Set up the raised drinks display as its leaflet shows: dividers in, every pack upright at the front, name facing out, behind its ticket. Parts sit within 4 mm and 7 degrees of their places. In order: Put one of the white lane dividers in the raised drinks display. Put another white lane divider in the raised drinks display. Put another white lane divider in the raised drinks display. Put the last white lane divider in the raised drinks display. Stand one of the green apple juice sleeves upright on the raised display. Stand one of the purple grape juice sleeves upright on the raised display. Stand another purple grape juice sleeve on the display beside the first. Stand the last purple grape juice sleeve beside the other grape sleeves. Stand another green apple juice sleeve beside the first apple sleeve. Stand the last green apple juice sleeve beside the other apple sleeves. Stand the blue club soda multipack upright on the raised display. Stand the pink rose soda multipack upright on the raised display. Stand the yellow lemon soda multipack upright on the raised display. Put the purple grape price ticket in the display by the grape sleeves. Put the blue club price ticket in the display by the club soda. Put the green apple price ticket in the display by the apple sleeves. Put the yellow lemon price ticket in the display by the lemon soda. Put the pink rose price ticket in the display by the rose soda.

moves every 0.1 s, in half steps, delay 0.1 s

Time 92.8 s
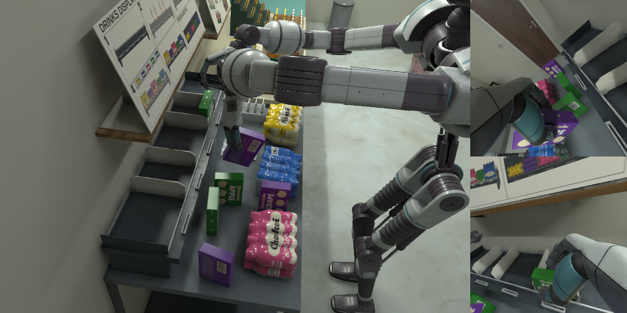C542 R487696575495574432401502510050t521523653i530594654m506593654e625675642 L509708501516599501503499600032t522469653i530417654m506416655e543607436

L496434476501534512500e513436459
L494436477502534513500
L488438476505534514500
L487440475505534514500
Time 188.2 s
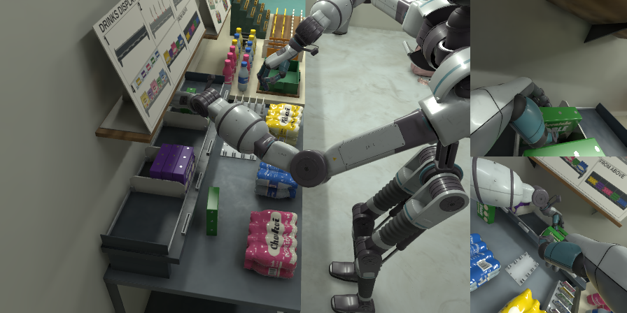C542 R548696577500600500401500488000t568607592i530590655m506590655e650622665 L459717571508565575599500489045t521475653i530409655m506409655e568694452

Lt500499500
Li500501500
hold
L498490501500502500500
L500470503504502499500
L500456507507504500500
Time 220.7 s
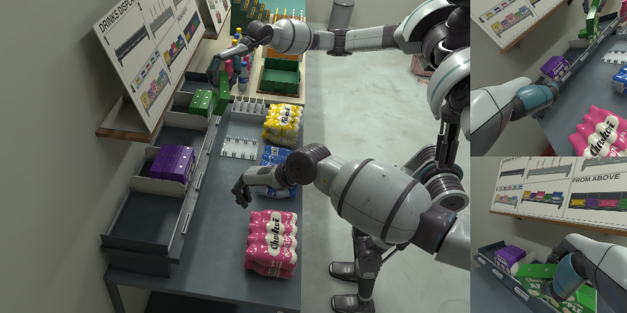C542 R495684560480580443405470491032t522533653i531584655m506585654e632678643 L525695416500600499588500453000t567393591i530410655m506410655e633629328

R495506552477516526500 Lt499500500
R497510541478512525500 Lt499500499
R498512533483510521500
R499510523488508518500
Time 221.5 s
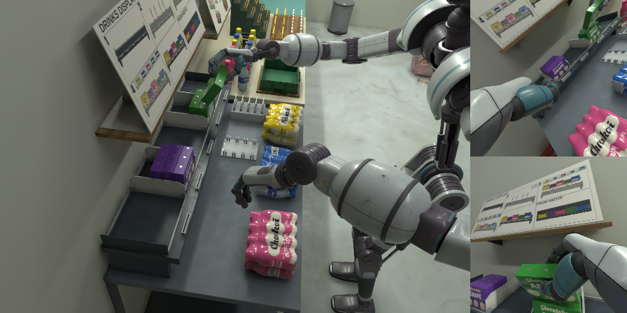C542 R492686573453558433416447513032t522533653i531584655m506585654e645686644 L525695416500600499588500453000t567393591i530410655m506410655e633629328

hold
R497502502493502505500 Lt501500500
R489504505491502509500e498504497
R464508508e475504488
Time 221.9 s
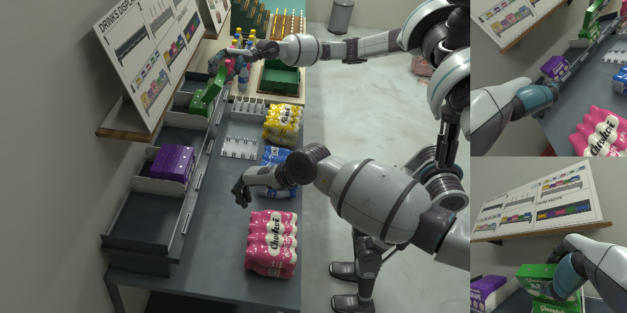C542 R491686574452555432417446515032t522533653i531584655m506585654e645687643 L525695416500600499588500453000t568393592i530410655m506410655e633630328

R438504509e450510474
R428506509498500501500e439518462
R428508509e441520458
R434504510e443514460
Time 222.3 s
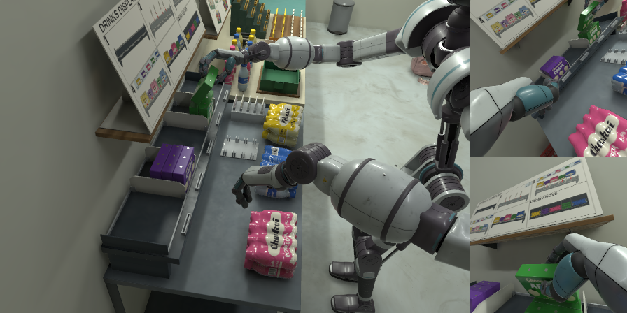C542 R479688576451553431418445515032t522533653i531584655m506585654e634690636 L525696416500600499588499453000t569393591i530410655m506410655e633630328

R438502509500502500500
R447514508500502493500
R454526508499502488500
R464530508498502487500
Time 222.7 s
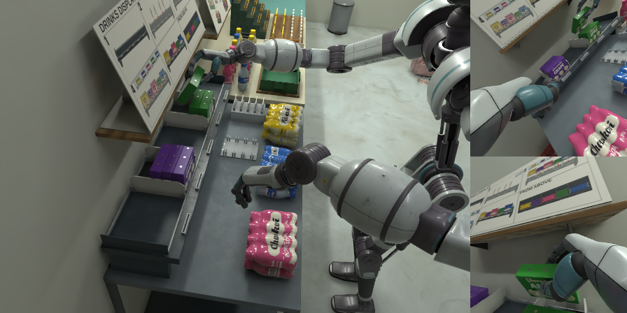C542 R466691577453555430416448516032t522533653i531584655m506585654e623691629 L525695416500600499588499453000t569393592i530410655m506410655e633630328

R475526506499500488500
R488512504
R498502501
R503496500500502500500
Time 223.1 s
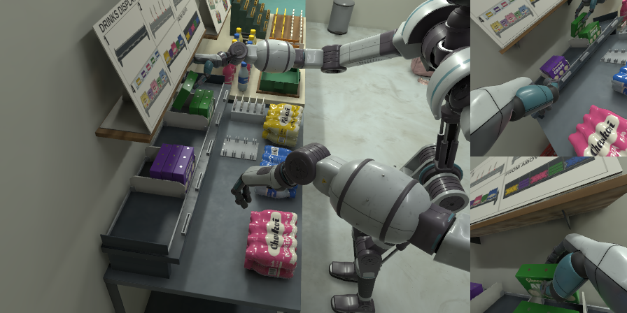C542 R461696578457557430413454516032t522533653i531584655m506585654e619690627 L525695416500600499588499453000t569393592i530410655m506410655e633630328

hold
Lt499500500
R500500500
R501502504498498501500
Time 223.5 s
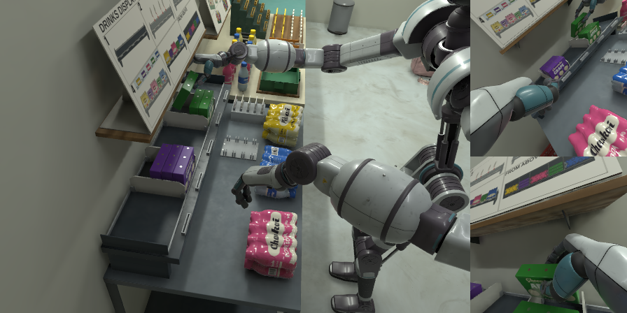C542 R461696578457557430413454517032t522533653i531584655m506585654e619690628 L525695416500600499588500453000t569393592i530410655m506410655e633630328

R503506508497496500500
R497516507497498495500
R491524504496500488500
R485526503497500482500
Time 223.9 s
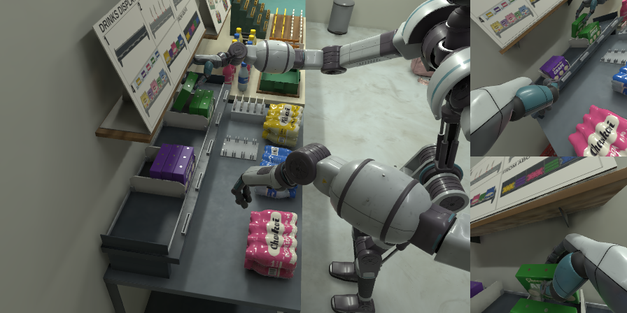C542 R461699579459557429411457516032t522533653i531584655m506585654e617690626 L525695416500600499588500453000t568393592i530410655m506410655e633630328

R481520504498500480500
R481518504498500480500
R482518503498500480500
R482520503498500480500 Lt499500499
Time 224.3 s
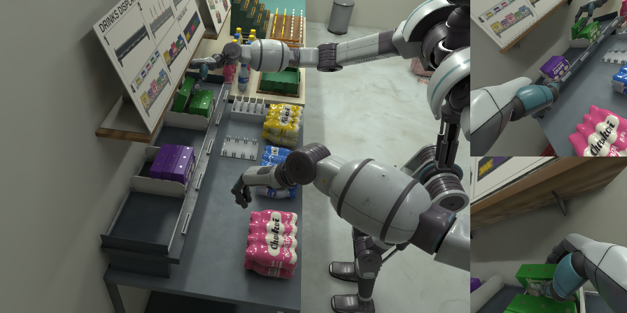C542 R457705580469561427406471516032t522533653i531584655m506585654e611685625 L525695416500600499588499453000t568393592i530410655m506410655e633630328

R482518503498500480500
R483520504498502480500e467474491
R483520504497502482500i498474491m501488496e469476490
R487522502499500484500 Lt499500500
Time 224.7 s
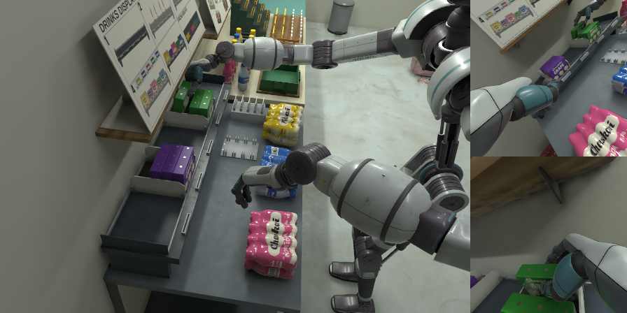C542 R453710580478563426402487517032t522533653i531584655m506585654e604681622 L525695416500600499588500453000t567394591i530410655m506410655e633630328

R491522501499500488500 Lt499500499
R492522503499500491500
R492518503499500491500 Lt499500499
R496510501
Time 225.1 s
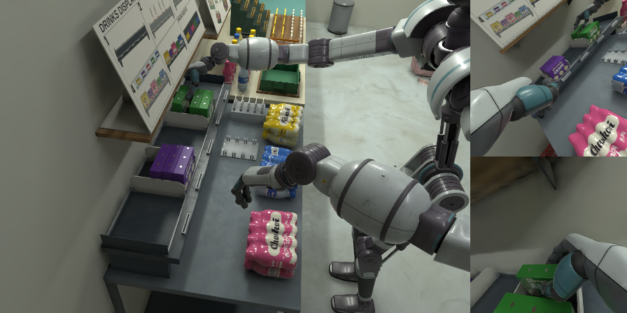C542 R451715581484564425402496517032t521533653i529584654m506585654e599679618 L525695416500600499588499453000t566393590i530410655m506410655e633630328

Lt501500501
Lt502500502
hold
R500502500t503527491i500481494m501491497 Lt502500501
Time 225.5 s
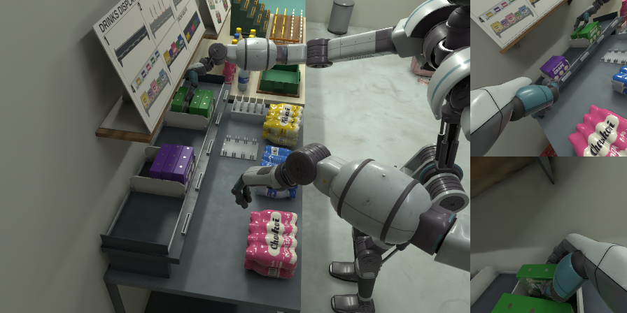C542 R451716581485564425401497517032t521533653i529584654m506585654e599679618 L525695416500600499588500453000t567394591i530410655m506410655e633630328

Rt501509498i500493499m500497499
Rt500499500i500501500m500501500
hold
Rt500499500m500501500
Ri500500499
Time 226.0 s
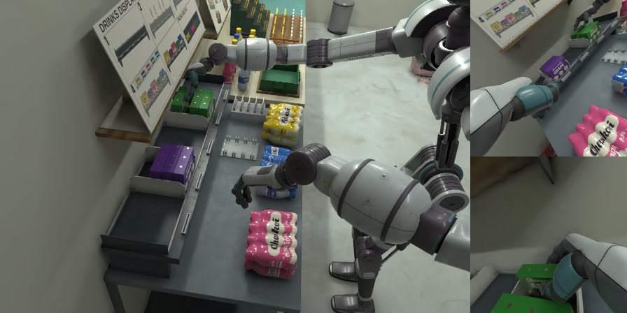C542 R451716581485564425402497517036t522531653i529587655m506587654e599679618 L525696416500600499588500453000t569394591i530410655m506410655e633630328

Rt499497500i500502500m500502500
Rt499494500i500504500m500505500
Rt499493500i500504500m500506500
Rt499493500i501502500m500503500
R501500502500500500500i501499500m499500500 Lt500499500
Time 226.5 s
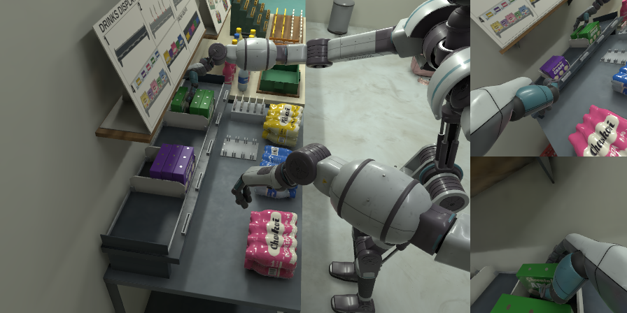C542 R451717581485564425401497517045t521526653i529591655m506592654e598679618 L525695416500600499588500453000t569394592i530410655m506410655e633630328

hold
R500498500i500499500m500498500
hold
R500496500t500499500
R500480497
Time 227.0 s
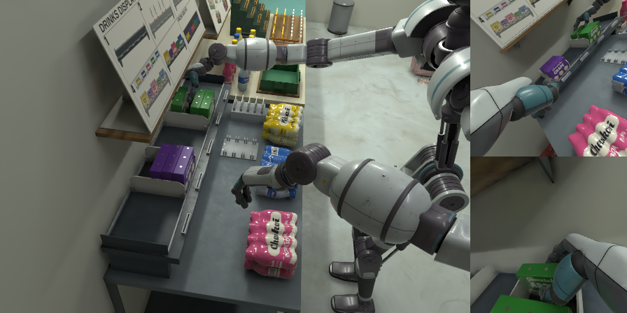C542 R451716581486564425401498517046t521524653i530590655m506590654e598679618 L525695416500600499588500453000t569393592i530410655m506410655e633630328

R498462494497500500500t500500501
R497454492494498499500
R499460491494498499500t500501500
R498476494496498498500
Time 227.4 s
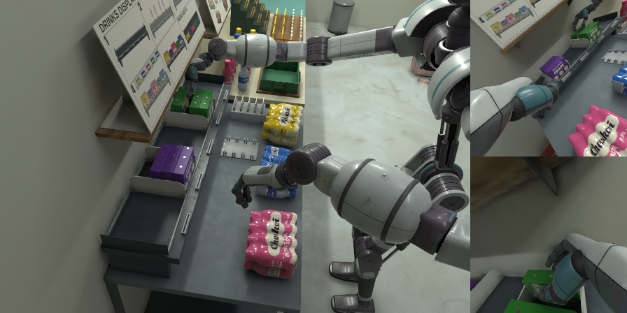C542 R451708579486562423401499516046t521524654i530590655m506590654e598677619 L525695416500600499588500453000t569393592i530410655m506410655e633630328

R499492498t500502499
Rt500501500
hold
hold
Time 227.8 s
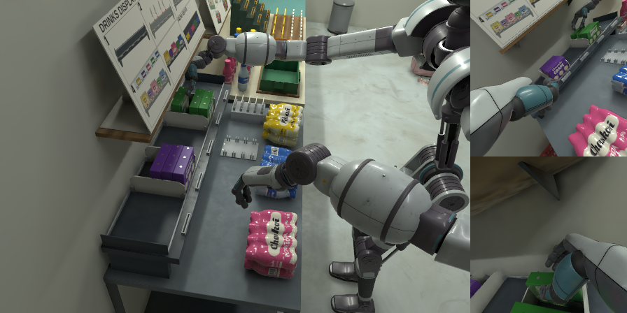C542 R451707579487562422401499516044t521526653i530590655m506590654e597676619 L525695416500600499588500453000t569393592i530410655m506410655e633630328

hold
Rt515516501
R500500500t516526496 Lt499500500
Rt516535488
Rt512535484
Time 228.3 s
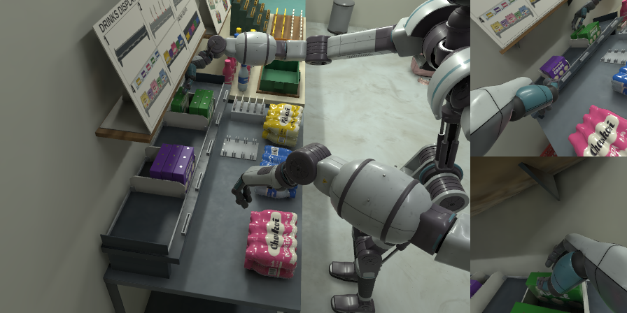C542 R451707579487562422401499516020t536549650i530590655m506590654e597676619 L525695416500600499588500453000t568393592i530410655m506410655e633630328

Rt508532480
Rt505529477 Lt499501499
Rt502525476
Rt501520480
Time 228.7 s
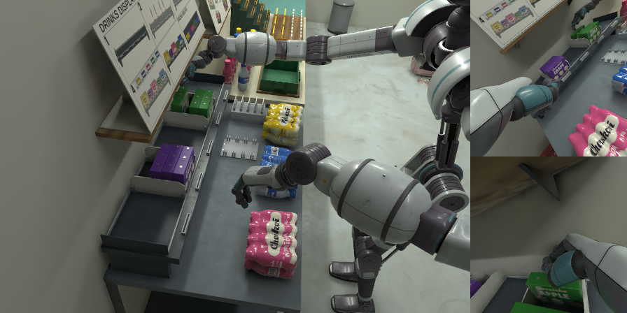C542 R451707579487562422401499516000t544587624i530590655m506590654e597676619 L525695416500600499588500453000t567393591i530410655m506410655e633630328

Rt500514486 Lt499500499
Rt500510492 Lt499500499
Rt502506493
Rt509504489
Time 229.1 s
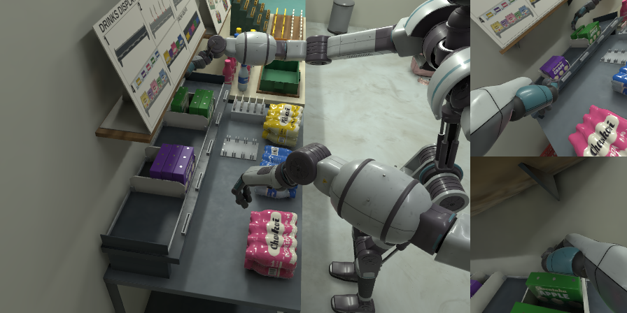C542 R451707579487562422401499516000t549598615i529592655m506590654e597676619 L525695416500600499588500453000t566393590i530410655m506410655e633630328

R500502500t511503492
R500516497t512502493 Lt501500501
R499534496501500502500t510503492 Lt502500502
R499544496t509503491
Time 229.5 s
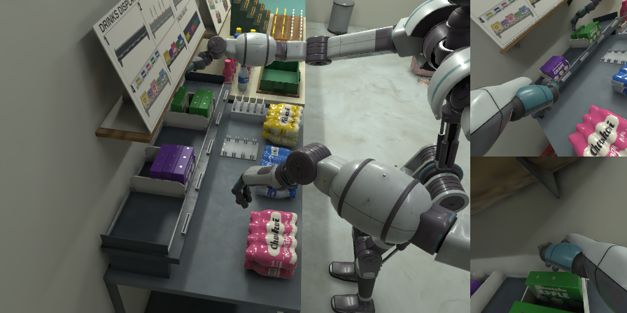C542 R451711578487562422401499515000t563602605i530590655m506590654e597678617 L525695416500600499588500453000t567393590i530410655m506410655e633630328

R499546498t508503490 Lt502500501
R500544500t504502493e496512488
R502546499t502501495e498512490
R507536500t499501496
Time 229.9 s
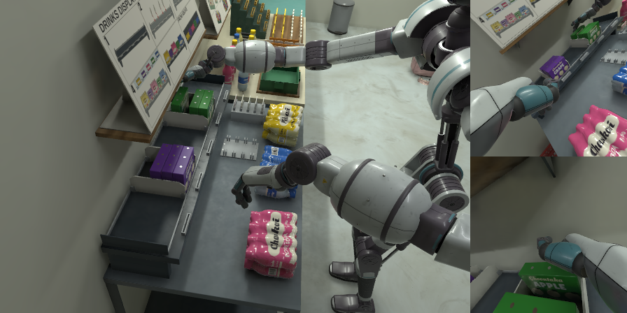C542 R451720578487562422401499515000t570606594i530590655m506590654e597681615 L525695416500600499588500453000t568393591i530410655m506410655e633630328

R513528498t499501497
R520514498
R529506497t500501500
R532500497m500499500
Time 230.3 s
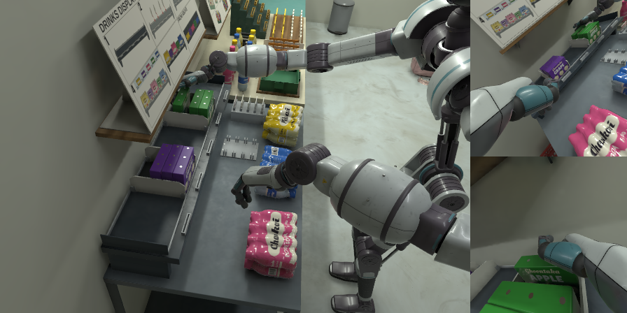C542 R455724578487562423401498516000t569606591i530591655m506591654e601684617 L525695416500600499588500453000t569393591i530410655m506410655e633629328

R529500497
R524502496
R518502495
hold
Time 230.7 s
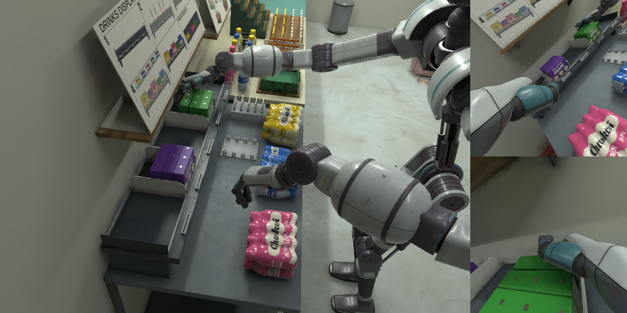C542 R460724577487562423401499516000t569607592i530591655m506591654e606686621 L525695416500600499588500453000t569393592i530410655m506410655e633630328

R501494502
R497486500
R494474502
R494456502
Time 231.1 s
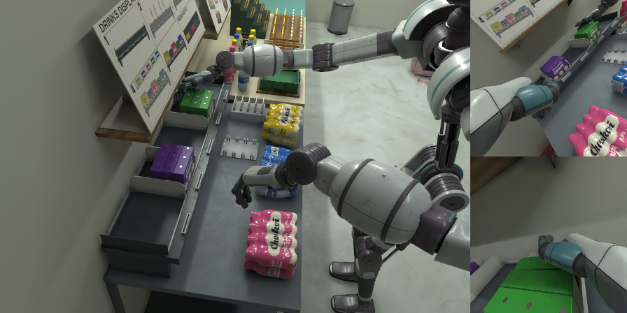C542 R459721577487562423401499516000t569607592i530590655m506590654e606684621 L525695416500600499588500453000t569394592i530410655m506410655e633629328

R496442501
R497436500e498470521
R500438500e498470521
R500446503e497476517
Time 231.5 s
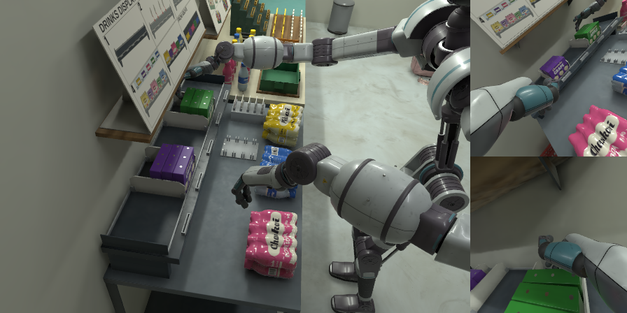C542 R459708577487562423401498516000t569607592i530590655m506590654e606679625 L525695416500600499588500453000t569394592i530410655m506410655e633629328

R500462500e498484511
R500480500
hold
Lt499500500
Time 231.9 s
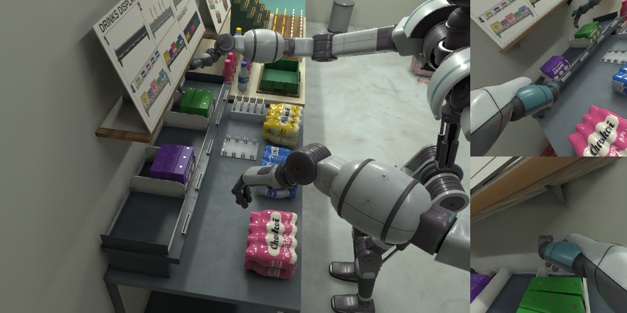C542 R459703577487562423401499516000t569607592i530590655m506590654e605677627 L525695416500600499588500453000t569394591i530410655m506410655e633629328

hold
R500498503
R508500519
R517500539
R528500561498500501500t499500499
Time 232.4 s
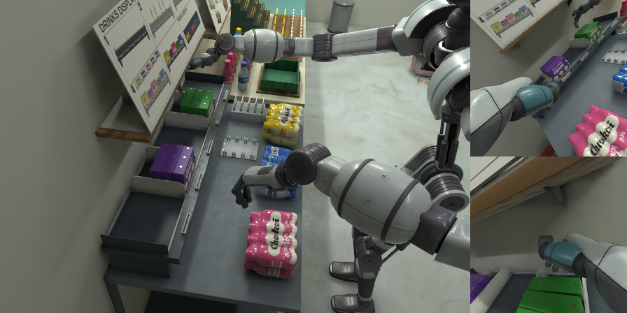C542 R460703580487562423401499516000t569607592i530590655m506590654e607677629 L525695415500600499588500453000t568394591i530410655m506410655e633629328

R533498572 Lt499500499
R536502580
R534508574e533496526
R525524553t499500500e522502514
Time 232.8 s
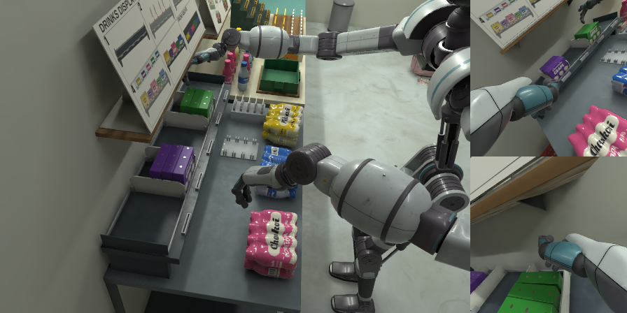C542 R467703595486561422401498516000t568607591i530590655m506590654e615677635 L525695416500600499588500453000t567394591i530410655m506410655e633629328

R514542527e509512499
R505552507499500498500e502520489
R500544500e496518488 Lt499500499
R498530494t499500499e496512491
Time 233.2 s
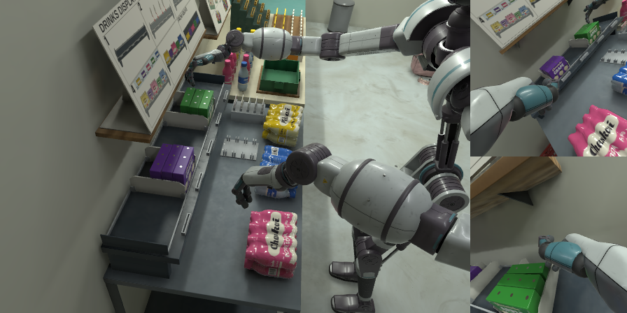C542 R470711600487561422401498516000t567607591i530590655m506590654e616680633 L525695416500600499588500453000t567394591i530410655m506410655e633630328

R499512488e497506495
R498502487e498502497
R499500488e499500498 Lt501500501
Rt499499499e499500498 Lt502500502
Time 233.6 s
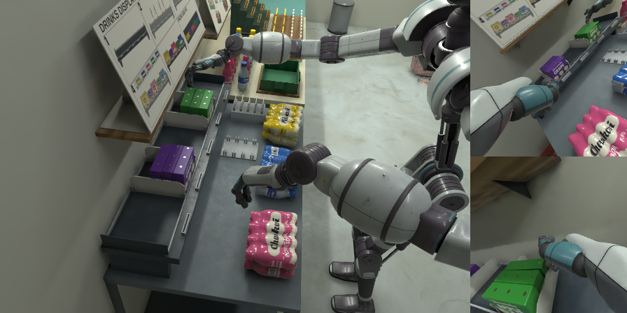C542 R469714599487561422401498516000t567607590i530590655m506590654e616681632 L525695416500600499588500453000t566394590i530410655m506410655e633630328

R499500498
R500492507
R503482515t501500501
R503462515t502501502 Lt501499500
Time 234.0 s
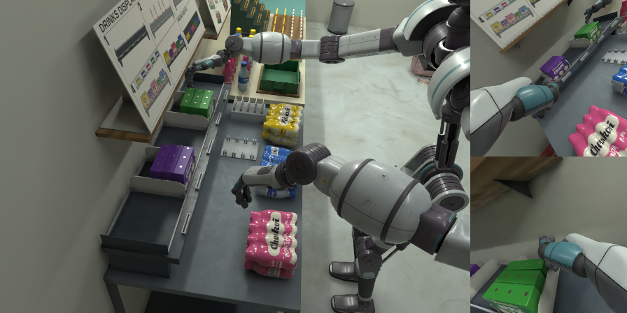C542 R469713599487561422401499516000t565606589i530590655m506590654e616680633 L525695416500600499588500453000t568394591i530410655m506410655e633630328

R500450507
R500450503t502501501
R500462500
R500480500
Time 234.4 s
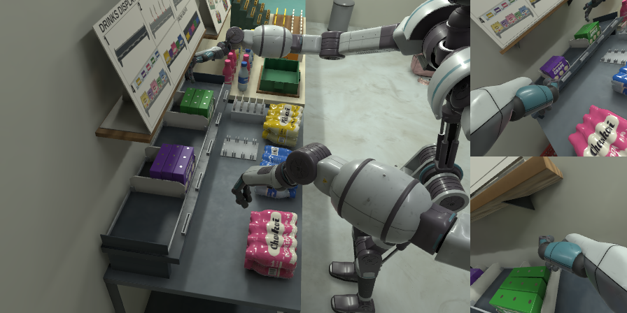C542 R470704601487561422401498516000t568607591i530590655m506590654e617676636 L525695416500600499588500453000t569393591i530410655m506410655e633630328

hold
R500500500
hold
R503496498t507492510 L501500502t507508510i500501500m500501500
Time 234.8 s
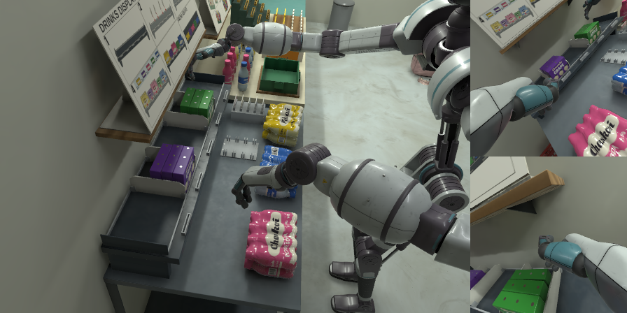C542 R470702601487561422401499516000t569607591i530590655m506590654e616676636 L525695416500600499588500453000t569393591i530410655m506410655e633630328

R519490496t509470532i500504500m500503500e517494517 L509510513502498496500t508530532i500497500m500497500
R537482494t490443552i500507500m500507500e536490531 L519520528505498489500t490557552i500494500m500494500
R558472492t451421551i500510500m500510500e554488543 L530528543504496485500t451579551i500490500m500490500
R573466486500498497500t450434533i500511500m500511500e565482547 L535532554506496484500t450565533i500489500m500489500
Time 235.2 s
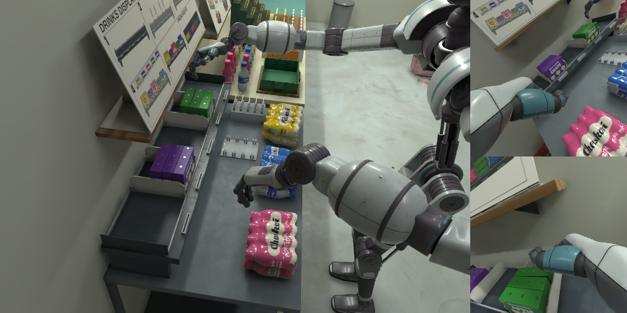C542 R477698599486561422401498516021t563555642i530596655m506596654e624674642 L529699421507600502589495454020t563445642i530405655m506405655e631635329

R587478471507496493500t464458511i500511500m500511500e566472549 L542542563506496484500t460537512i500489500m500489500
R591490456514494488500t484475501i500511500m500511500e559464546 L548546572507494483500t486525501i500489500m500489500
R594506446514492485500t492482499i500511500m500511500e554466538 L551552574507494483500t496519499i500489500m500489500
R593514445512492486500t494484500i500511500m500511500e550472533 L550552575506496484500t493518499i500489500m500489500
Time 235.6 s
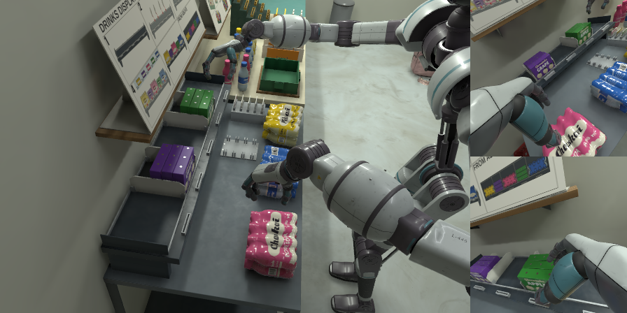C542 R496696591494568427401504513082t524508654i530610655m506610654e637667652 L539709436519598508589486457079t525490654i530391655m506391655e627648333

R593518445512492489500t497486500i500511500m500511500e548474527 L550550575507496485500t496515499i500489499m500489499
R594526446511494488500t499488500i500511500m500511500 L551550577507496485500t498513500i500489500m500489500
R592522446509494489500t500489499i500510500m500511500 L550548575507496485500t501511499i500490500m500488500
R592528446510494490500t501492498i500508499m500510500 L553552575506496484500t501509498m500489500
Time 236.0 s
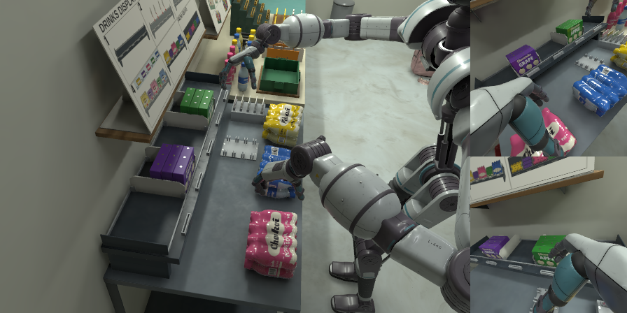C542 R517701579502574433401511510113t521491653i530625655m506624655e648662657 L550719452529595513589479459112t521509653i530375655m506377655e623663339

R592532446510494490500i500505499 L551550574506496484500i500495499
R590530447510494490500t500498499 L546546570509496484500
R590534447509494489500 L542542561509496484500
R590534447509494489500 L534536552507496485500
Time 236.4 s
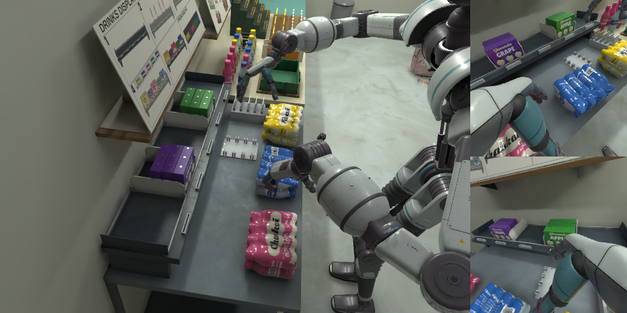C542 R536708568509579439402517508119t521487652i530630653m506630655e656660660 L561729467540590519587470460119t521513652i530371654m506370655e621677346

R590536447510494490500 L527528542506496488500
R590538447510494490500e518496505 L521522530505496489500
R588540448510494490500e514500502 L512512514
R587540449510494490500e509510499 L503504505502500499500
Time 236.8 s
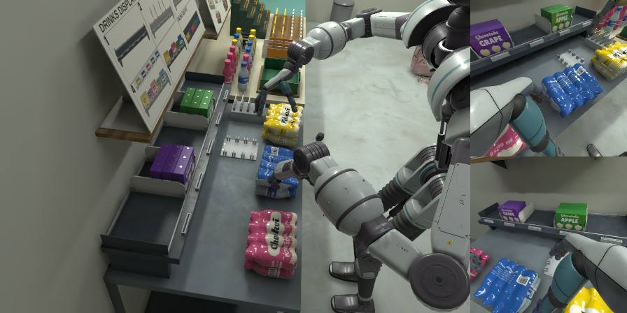C542 R556717557516583446403523506119t521487652i530630653m506630655e660660661 L566733474546586523585465461119t521514652i530371654m506370655e620683350

R585544448509494489500e505520494
R582546450511494488500e499526491 L500500500
R570542456512494489500e494528487
R558542464512494489500
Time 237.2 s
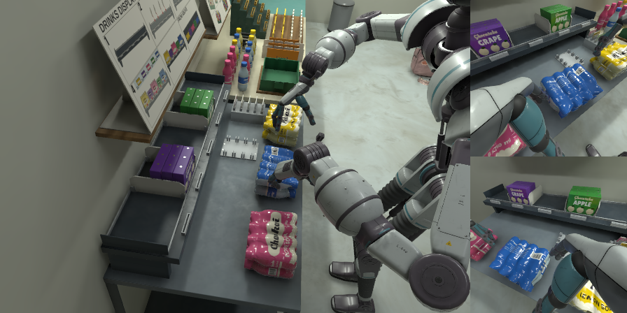C542 R574727547525585454405530504119t521487652i530630653m506630655e661665659 L566733474546586523585465461119t521514652i530371654m506370655e621683350

R544532472509496491500
R532526480505496494500
R516512489
R505504497502498499500
